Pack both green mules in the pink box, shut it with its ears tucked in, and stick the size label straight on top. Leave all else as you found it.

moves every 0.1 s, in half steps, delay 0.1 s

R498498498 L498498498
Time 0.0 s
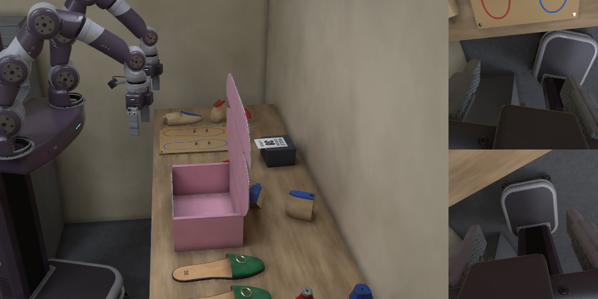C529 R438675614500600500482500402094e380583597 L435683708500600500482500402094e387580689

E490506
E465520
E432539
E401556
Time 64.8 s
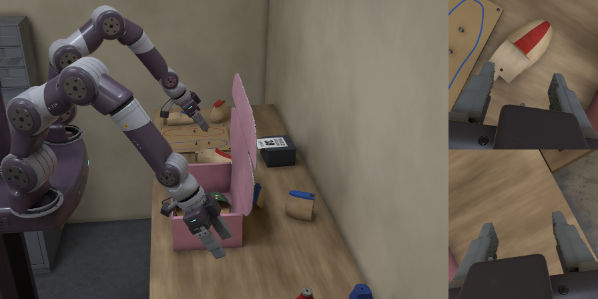C529 R508691486557581487479499402064e430592503 L488691659553581525541501409064e417592626

R518468500494500463500 L517466506514500465500
R518470502496492467500 L518472502512508467500
R519474508497482470500 L520476498509518471500
R520482518499476472500 L523482491507524473500
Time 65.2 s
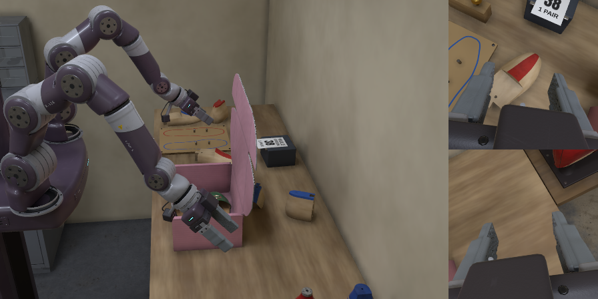C529 R512686486575565489484501401064e429592503 L492686660572564527536499407064e415592627

R521484525499472474500 L526482485507528475500
R519486528497472473500 L524484483507528475500
R517484530499472476500 L522484480507528477500
R513482532500470478500 L517484478504530478500
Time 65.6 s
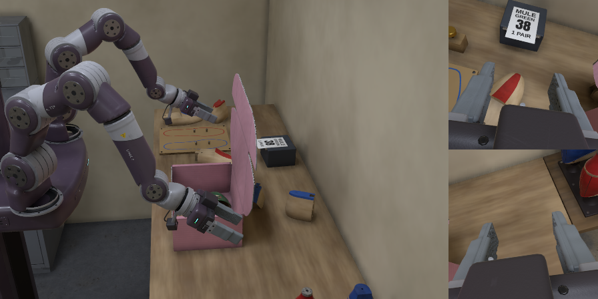C529 R517683492587550504504501400064e431595500 L498682656586549514517499401064e416595630

R506482533500468482500 L511484475504532484500
R502484536501464488500 L507484471501534488500
R498484538503462492500 L506482464499536490500
R496486538503464492500 L506484460499538492500
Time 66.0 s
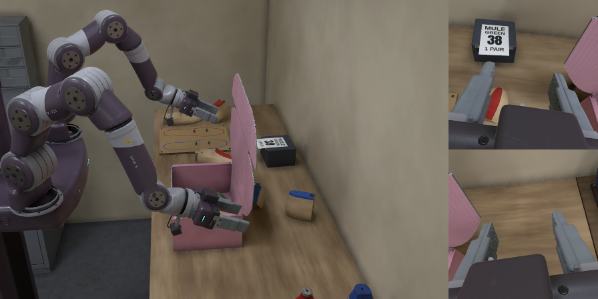C529 R518679500587541526529500404064e432597496 L500679650591540493493500400064e417597634

R496486540503464492500 L506486460499538492500
R498488540503462494500 L508488461499538494500
R498490540503462494500 L508490461499536494500
R500490538502464496500 L510490461500536496500
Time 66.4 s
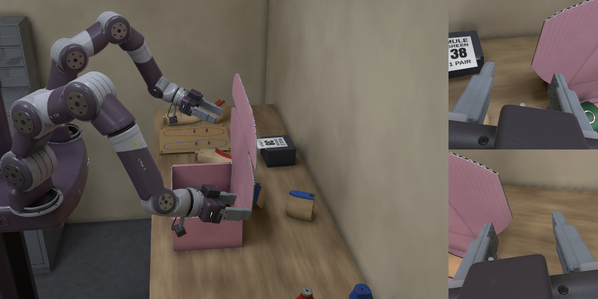C529 R517677509579536549553500415064e435599494 L502677641588536469467499406064e419599638

R502490536500466498500 L512492463500538498500
R504492535500468498500 L518494466500536498500
R506496535500470498500 L520494468498532498500
R507496529502474498500 L515496474498526498500
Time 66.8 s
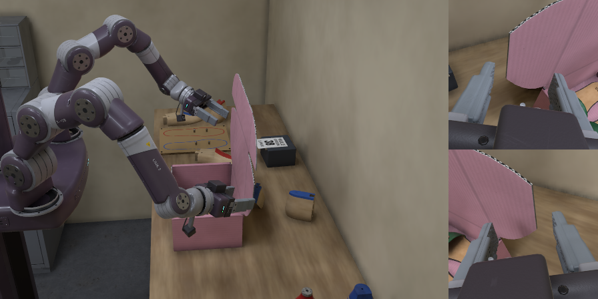C529 R518676516567535565569500428064e438601493 L505676634579535449446500416064e423602640

R506496521502482498500 L510496483500518498500
R501496510500490500500 L503496490
L498496496500504500500
hold
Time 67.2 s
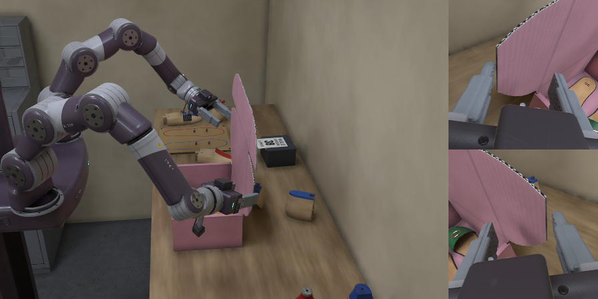C529 R519676519559535573577500437064e442604492 L507676631573534441437500422064e426604641

hold
hold
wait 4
R501502506 L502502496
R507504511500500498500 L509504493
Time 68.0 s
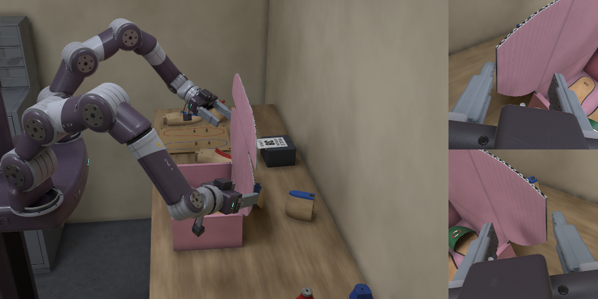C529 R519676519559535572577500437064e442604493 L507676631572534440436500423064e426605641

R512508517 L515508490
R516510522 L520510486500498498500
R517510526 L522512482
R517510526 L522510482
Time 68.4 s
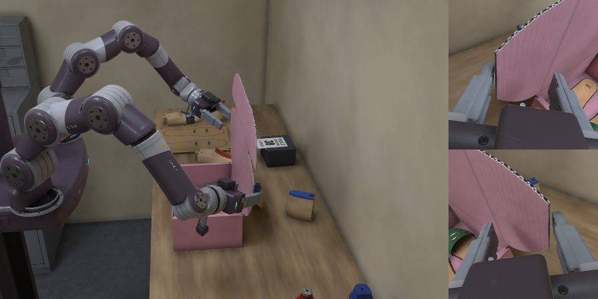C529 R523678523559535573577500437064e445606495 L511678628573534441437500423064e429607639

R514508520500500498500 L517508488
R509504513 L511504491
hold
hold
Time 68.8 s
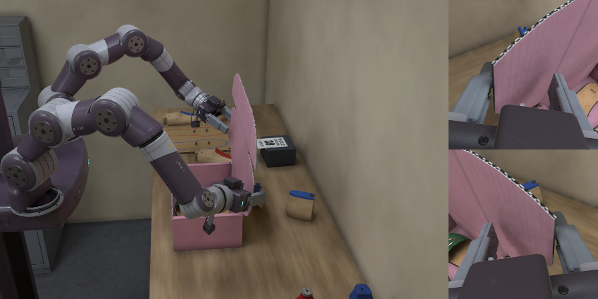C529 R526680527560534573578499437064e446608497 L515680626573534441437500423064e431609638

R498498500 L498498500
hold
hold
hold
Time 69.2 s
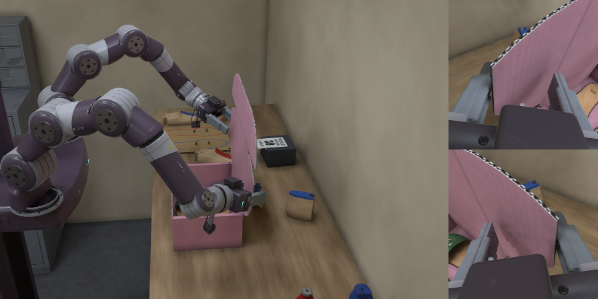C529 R526680527560534573577499437064e447608497 L515680626573534441437500422064e431609638

hold
L498498502
hold
hold
hold
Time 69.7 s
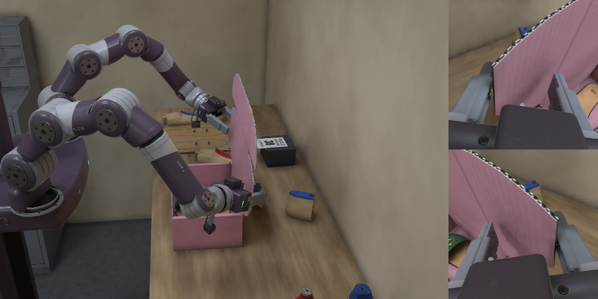C529 R526680527560534573577499437064e447608497 L515680626573534441437500422064e431609638

R494498499500504500486 L494498499500496500486
R492496499500508500500 L490498499500490500500
R488496499500514500500 L484496498500486500500
R484496498500518500500 L482496498500484500500
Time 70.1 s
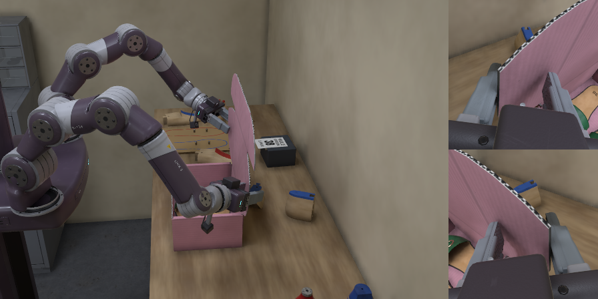C529 R525679527564534569574499432051e445606498 L514680626577534445442500419050e430607637

R480498500500520500500 L482496496500482500500
R480498500500520500500 L483498494500480500500
R482498502500520500500 L483496494502480500500
R482496502500522500500 L483496492502478500500
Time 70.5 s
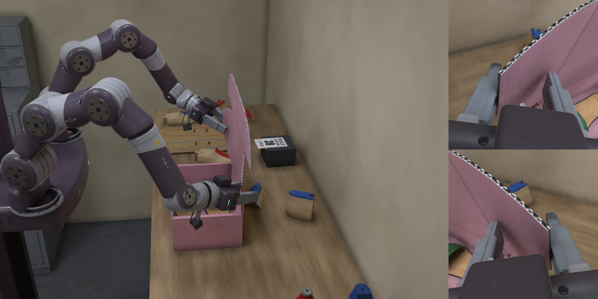C529 R521679527573534559563500422051e441603500 L510679626584534457454500411051e426603633

R481496504500522500500 L483496490500478500500
R483496506500520500500 L481498490500480500500
R483498508500520500500 L483498490500480500500
R481498508500522500500 L485498488500478500500
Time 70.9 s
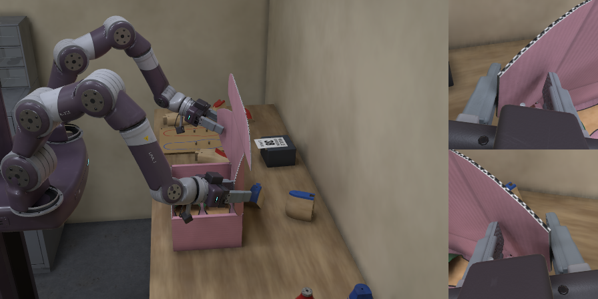C529 R518679527582534547550500413051e437599505 L507679625589534471469500405051e423599628

R481498510500522500500 L483496488500478500500
R483498510500522500500 L483496486500480500500
R483498510500522500500 L485496486500480500500
R485498510500522500500 L487498487500478500500
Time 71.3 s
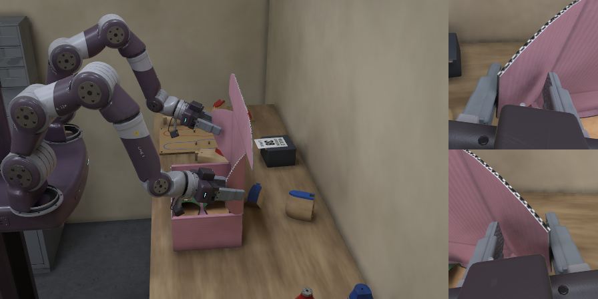C529 R515679529588533534535500407051e433597511 L504678623593534485484500401050e421597622

R483498510498522500500 L487498487500478500500
R485498508498520500500 L487498487500480500500
R483498512500516500500 L488498485500484500500
R484496514500510500500 L488498483500490500500
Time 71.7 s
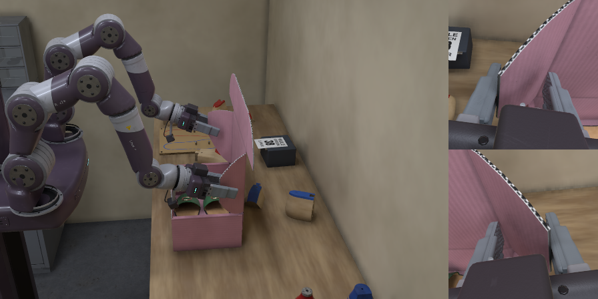C529 R512678531592534521522500402051e430596517 L501678620594534499498500400050e419596616

R484496514500506500500 L488498483500494500500
R488496513500504500500 L492496485500496500500
R491498509
L498498496
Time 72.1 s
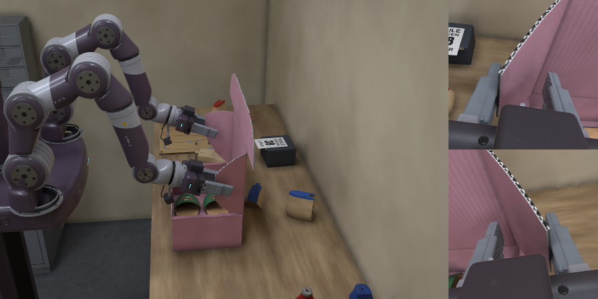C529 R509678533592534518519500402050e429595519 L500678617594534502502500400050e419595613

hold
hold
R496500504 L497498492
R491500509 L494498485
R486498517 L490498479
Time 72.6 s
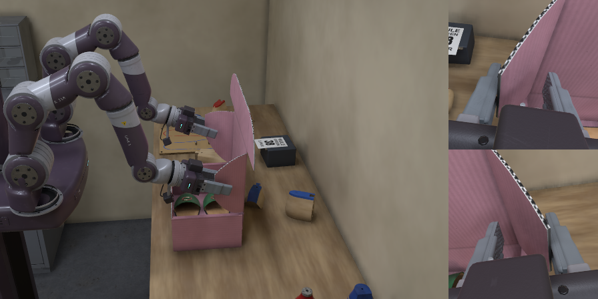C529 R509678534592534518519500402050e429595520 L499678616594534502502500400050e418595612

R484496520 L491496477
R483496524 L489496473
R483496526 L489496469
R485498528 L490498467
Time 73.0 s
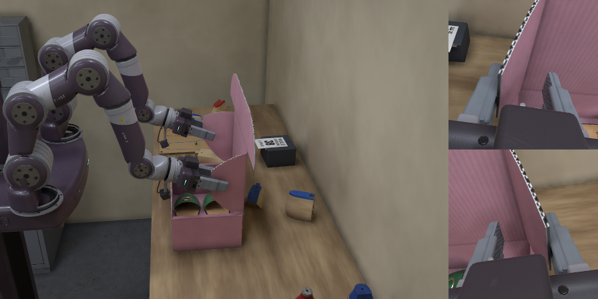C529 R506678538592534518519500402050e427595522 L498678611594534502502500400050e418594610

R487498529 L494498467
R488498531 L496498467
R490498531 L498498468
R492498533 L500498466
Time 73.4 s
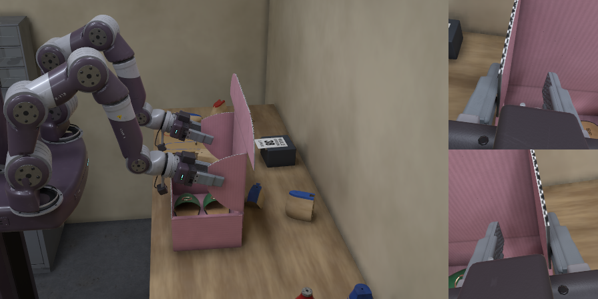C529 R503678546592534518519500402050e426594527 L497678604594534502502500400050e417594604

R494498534 L502498466
R496498532 L504498468
R497498528 L503498472
R498498522 L503500476
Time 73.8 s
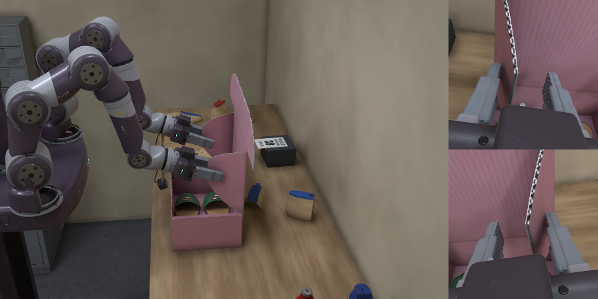C529 R503678552592534517518500402051e425595531 L498678597594534502502500400050e417594600

R498498516 L504500482
R499498510 L501498490
hold
hold
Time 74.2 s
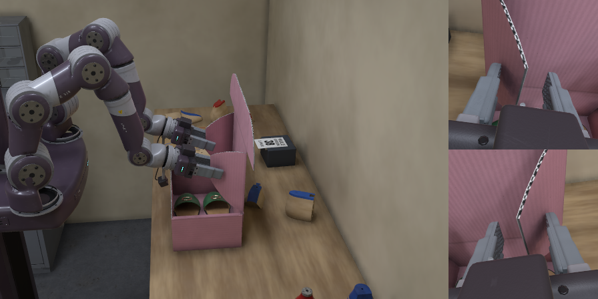C529 R503678554592534517518500402051e425595532 L498678595594534502502500400050e418595599

R498498500
R498498500500500500540 L498498500500500498540
R498498496500500500540 L498498502500500498540
R499498494500500500533 L497498506500500500524
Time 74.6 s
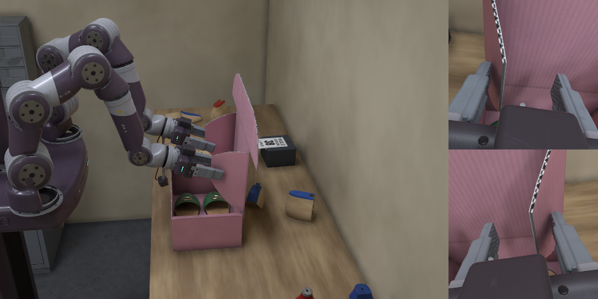C529 R503678554592534517518500402090e425595532 L498678595594534502502500400090e418595599

R499498488 L495498509
R498498484 L495498511
R498498482 L492500513
R498498482 L492500513
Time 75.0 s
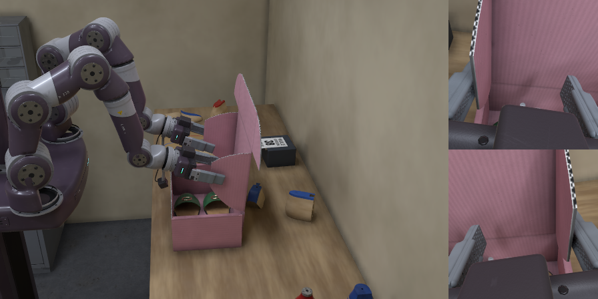C529 R503678551592534517519500402094e425595530 L498678598594534502502500400094e418594601

R498498486 L495498511
R497500490 L495498508
R497500494 L498498504
L498498502
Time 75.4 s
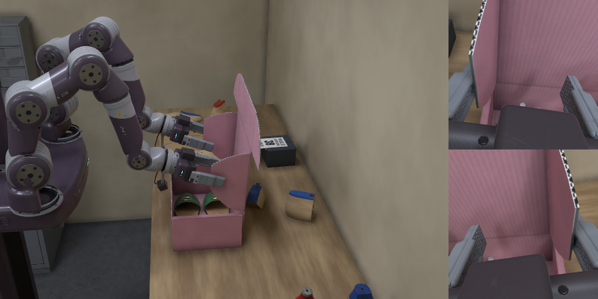C529 R503678549592534518519500402094e425595529 L497678600594534502502500400094e417594602

hold
hold
R498490500500496500500 L498490502500506500500
R498482498500490500500 L498482504500510500500
R496474496500484500500 L498474504502516502500
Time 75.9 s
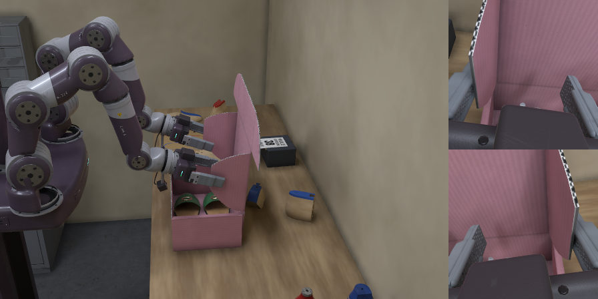C529 R503677549592534519521500402094e424593527 L497677600594534499499500400094e416593603

R495468493500480502500 L496470504502520502500
R496468496498476502500 L496468502500524502500
R496468500498474502500 L496470498500526502500
R498474502500474502500 L498472496500526502500
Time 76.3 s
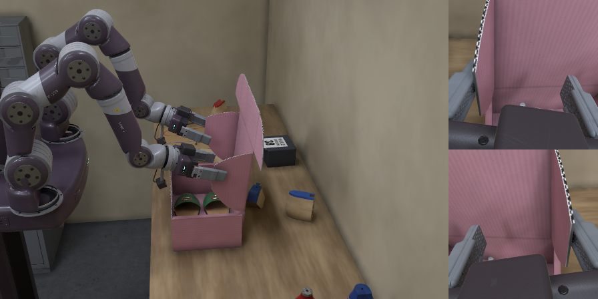C529 R503671548588535533535499406094e421589521 L497671600592536485484500401094e411589609

R498476504500474502500 L498476496502526502500
R495478509498474502500 L499480490502524502500
R494480515498478502500 L498482484500522502500
R492486519500482500500 L496486479500518500500
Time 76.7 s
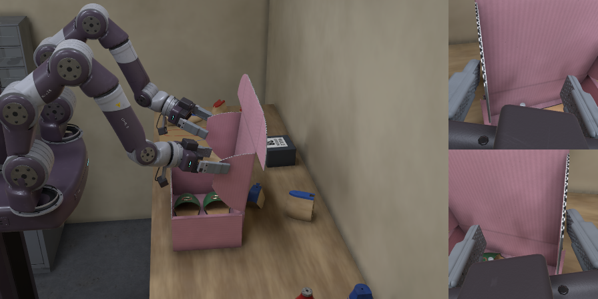C529 R502667549580537548552499415094e420586517 L497667599588537469467500406094e410586612

R490492519500488500500 L494492481500514500500
R479498510500494500500 L481500486
R468506500 L471504493
R464510498 L464508494
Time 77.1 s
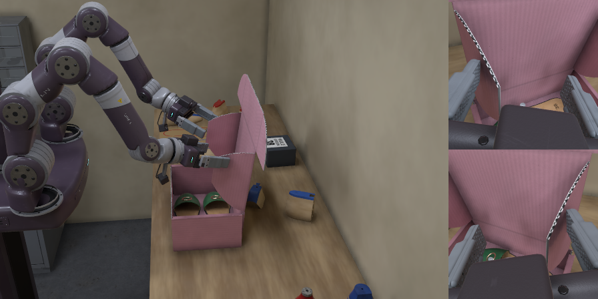C529 R499666552576537553558499418094e418586517 L495666596585538463460500408094e408586612

R468510498 L468510494
R472512499500498500500 L472512495
R472514499 L472512495
R472514497 L472512495
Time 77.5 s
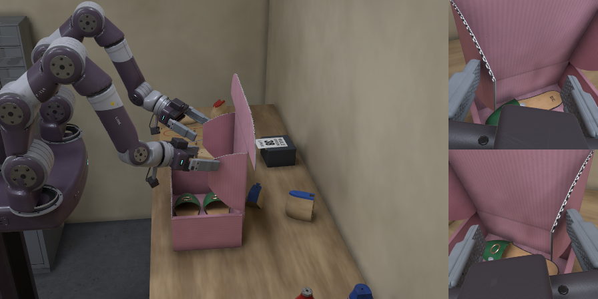C529 R493668551576537554558499419094e417586516 L488669595585538463460500408094e407586612

R470514497 L472514497
R472516497 L472516497
R474518499 L472518497
R474518499 L474518495
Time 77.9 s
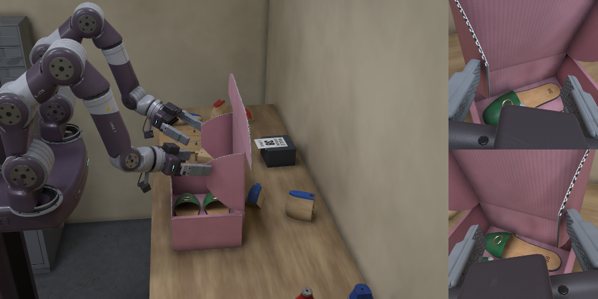C529 R488672551576537554558499419094e417587516 L483672594585538463460500409094e407587612

R474520497 L476518495
R474520497 L476520497
R476520497 L476520499
R480518500 L476518499
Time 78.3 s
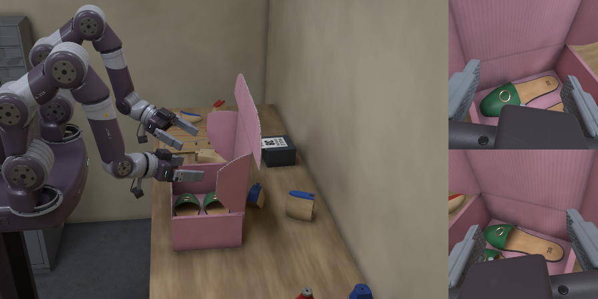C529 R483676550576537554558499419094e418589516 L479676594585538463459500409094e408589612

R482518500 L480516498
R484516498 L484516498
R488510499 L488512497
hold
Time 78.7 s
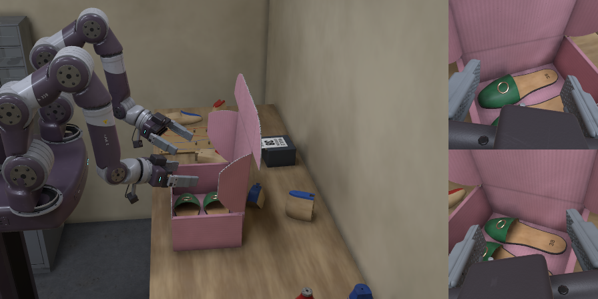C529 R479680550576537554558499419094e420592517 L474680593585538463460500409094e410591613

hold
hold
R499498488502496498486 L497498512498504498486
R501496474502492496500 L497496526498508496500
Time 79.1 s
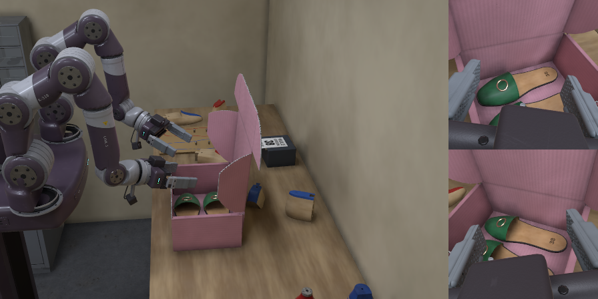C529 R479680550575537554559500419094e421592516 L474680593585537462459500409094e410592614

R505494458504488496500 L498494540497512494500
R508492449507486495500 L498492550497514494500
R512492443507484493500 L499492558495516491500
R515492441507482493500 L501492561495516491500
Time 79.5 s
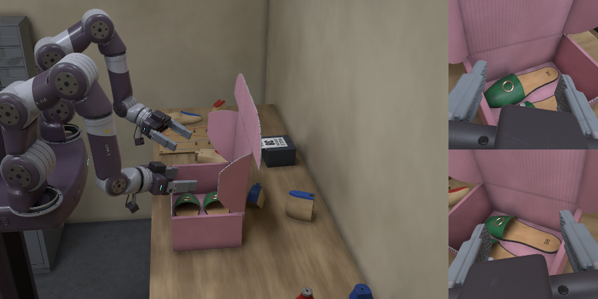C529 R480679541571532562566500425080e424594505 L474679603582533454451500413080e411594625

R518492444507480493500 L504492557495518491500
R520492448507480493500 L506492553495518491500
R521492452507480493500 L510492551495518491500
R525490457509480493500 L515492548493518491500
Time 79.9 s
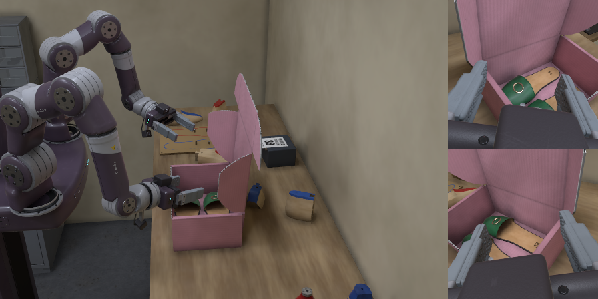C529 R484678529563526574576500435080e429599493 L475678615577526442440500420080e413598637

R533490457509480493500 L523488549493520491500
R543490459509480493500 L533486550493522491500
R550488463511480493500 L541486547491522491500
R553486472511480493500 L546488541491520493500
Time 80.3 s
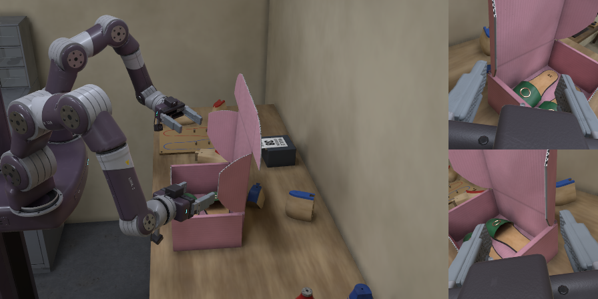C529 R492676520551518584585500448080e436606485 L481676625568518429428500431080e418606646

R552486484511480495500 L549488530491520493500
R549488493510480497500 L551488516491520495500
R548490503510480501500 L552490506488520499500
R549490512511482505500 L552492500488520503500
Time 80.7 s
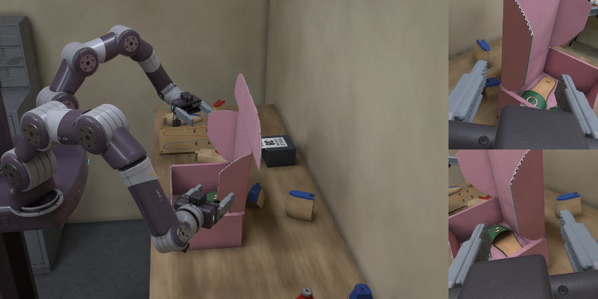C529 R504674517537510592593502462080e445616483 L492674631556511418418498443080e427616650

R550490518511482507500 L553490496487518505500
R548492519509484507500 L551490492489516505500
R538492518507488507500 L542490487491514505500
R528492517506492505500 L530494485494510503500
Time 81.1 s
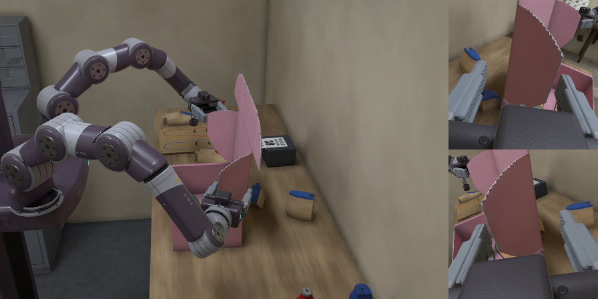C529 R514673520524506597597509476080e453626484 L503673630543506410411491456080e435627651

R513494510504496502500 L515496492
R504496504
hold
hold
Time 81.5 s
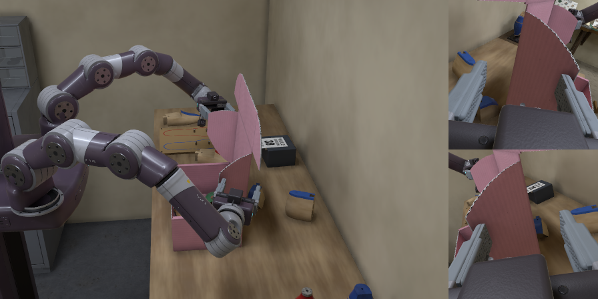C529 R517672522520504598597511479080e454628485 L506672628540505409409489459080e437629650

R504500504500500498500 L506498497498502498500
R511500509500498496500 L513500491
R512500517500496496500 L515500488500504496500
R507500523502494496500 L514498481500506496500
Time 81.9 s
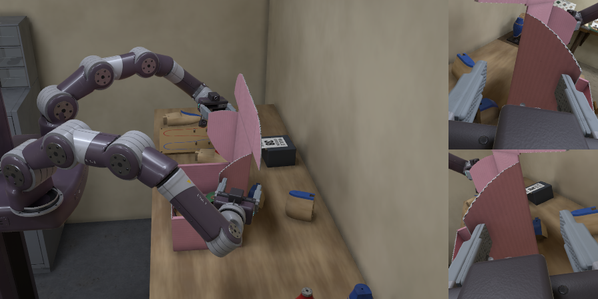C529 R519672523520504598598510480080e456630486 L508672627539504408409489460080e438632649

R503498530502492498500 L509496473498508498500
R500498536502490500500 L506498464498510498500
R498496538500490500500 L504498462500510498500
R494496538500492500500 L502498460500508500500
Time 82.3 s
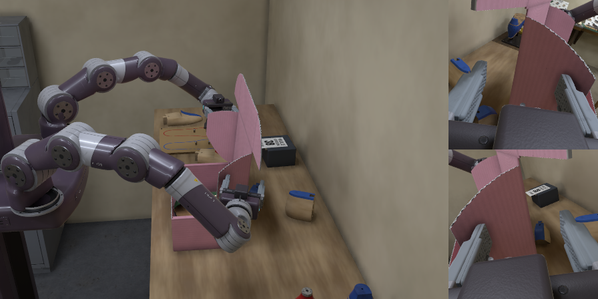C529 R520672530513502599599509487080e458633490 L510672621533502406406491467080e441634646

R492496537500494500500 L500498460498506500500
R492498537502494500500 L499500460498506500500
R492500535502494500500 L500500464500506500500
R492498535 L500500464500506500500
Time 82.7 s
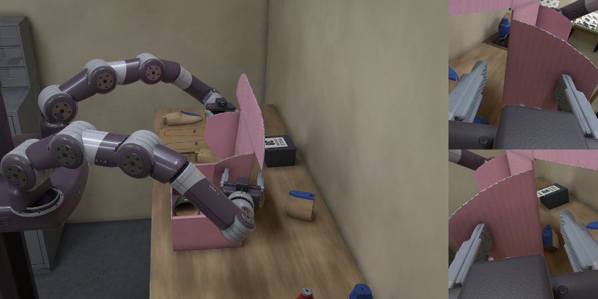C529 R519672538508502600599509492080e459633494 L511672613528502404405491472080e443634642

R492498533500496498500 L500500464500504500500
R490498533500496498500 L500498466500504500500
R491498527500496500500 L499496472
R492496519 L498496480500502500500
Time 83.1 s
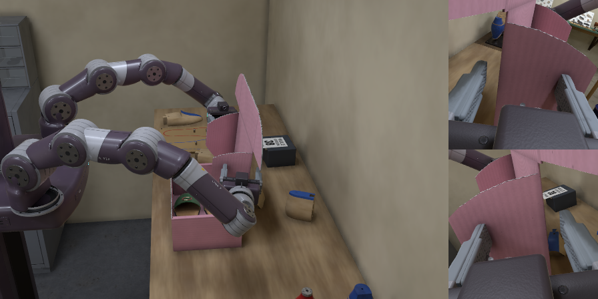C529 R518672545505501600599509495080e459632498 L512673606525502403404491475080e445633639

R495496511500498500500 L495498487
hold
L498498498
hold
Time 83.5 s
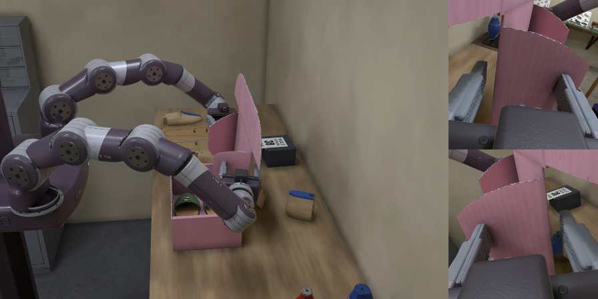C529 R517672547504501600600509496080e460632499 L511672604524502403403490476080e445633638

R496500500 L498498500
R490500499500500498500 L492498499500500498500
R484498498500500496500 L484498498500500496500
R476498499501500494500 L474498497501500494500
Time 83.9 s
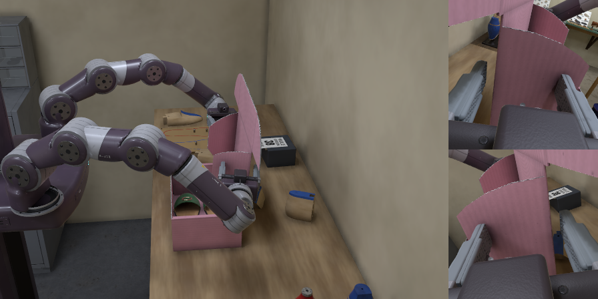C529 R516672547504501600600508496080e459631499 L511672604524501403403491476080e445633638

R470498501501500492500 L470498497501500492500
R468500500501500488500 L466498494501500488500
R468502498502500484500 L466500494502500484500
R468504496502500480500 L466504494502500480500
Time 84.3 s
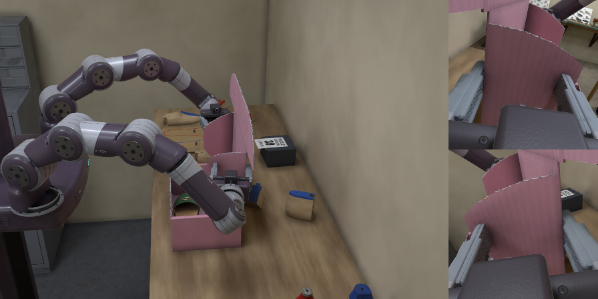C529 R510673547504500600600499496080e457627498 L504673603525500403403500475081e442628638

R468508496503500476500 L468508494503502476500
R468510496501498474500 L468510494505502474500
R468512496501496474500 L470512495505502474500
R470512497501496474500 L470512497503504474500
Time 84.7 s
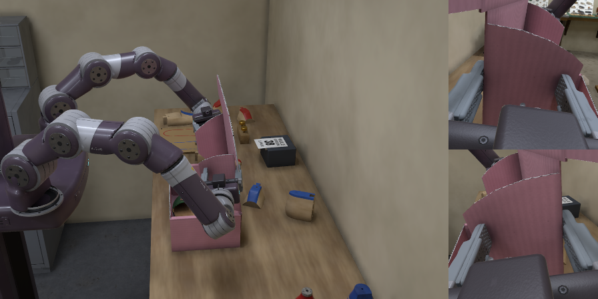C529 R503675546503498600598481497080e456626497 L498675602524498403405518476081e440627639

R470514497503496476500 L468512496503504474500
R470514495503496476500 L470514499505504474500
R472516495501498474500 L472514499505504476500
R472516497501496474500 L472516499505504476500
